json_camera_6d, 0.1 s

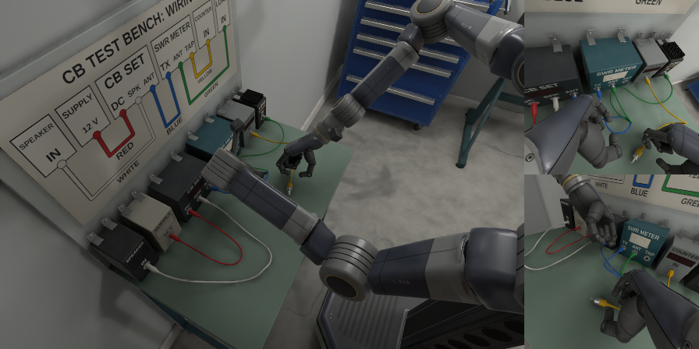R 94 7 879, -8 90 44, -98 -15 12, 13, tips 17 27 106, 17 66 108, 7 44 74, -10 40 66, -21 39 59. L -21 -1 817, 65 16 74, 74 10 -67, 11, tips 17 -28 106, 18 -66 108, 6 -44 74, -10 -40 66, -22 -39 60. Base. Camera 1602, -1 -60 -80
{"right": {"position": [0.094, 0.007, 0.879], "rotation": [-0.177, 0.420, -0.890, -0.981, -0.150, 0.124], "gripper": 0.013, "thumb": [0.017, 0.027, 0.106], "index": [0.017, 0.066, 0.108], "middle": [0.007, 0.044, 0.074], "ring": [-0.010, 0.040, 0.066], "little": [-0.021, 0.039, 0.059]}, "left": {"position": [-0.021, -0.001, 0.817], "rotation": [0.183, -0.981, 0.055, 0.736, 0.100, -0.670], "gripper": 0.011, "thumb": [0.017, -0.028, 0.106], "index": [0.018, -0.066, 0.108], "middle": [0.006, -0.044, 0.074], "ring": [-0.010, -0.040, 0.066], "little": [-0.022, -0.039, 0.060]}, "base": [0.000, 0.000, 0.000]}

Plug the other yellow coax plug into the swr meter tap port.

{"right": {"position": [0.096, 0.011, 0.881], "rotation": [-0.144, 0.433, -0.890, -0.987, -0.126, 0.099], "gripper": 0.012, "thumb": [0.017, 0.028, 0.106], "index": [0.017, 0.066, 0.108], "middle": [0.007, 0.044, 0.074], "ring": [-0.010, 0.040, 0.065], "little": [-0.021, 0.039, 0.059]}, "left": {"position": [-0.021, -0.001, 0.817], "rotation": [0.184, -0.981, 0.056, 0.736, 0.100, -0.670], "gripper": 0.011, "thumb": [0.017, -0.028, 0.106], "index": [0.018, -0.066, 0.108], "middle": [0.006, -0.044, 0.074], "ring": [-0.010, -0.040, 0.065], "little": [-0.021, -0.039, 0.060]}, "base": [0.000, 0.000, 0.000]}
